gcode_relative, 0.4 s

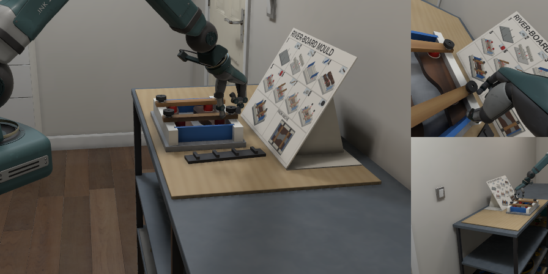R 673 -151 964, 0 0 -100, 96 -26 0, 25, tips 15 19 125, 15 73 125, 6 44 74. Base. Camera -537 -946 1405, 76 55 -34, 59 -81 2

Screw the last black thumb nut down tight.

G91 G1 X22.7 Y17.4 Z-0.6 A-0.1 B0.1 C1.9 S21.9
M100 (thumb) 0.0 1.6 -0.2
M100 (index) 0.0 -0.8 -0.2
M100 (middle) 0.0 0.0 0.7
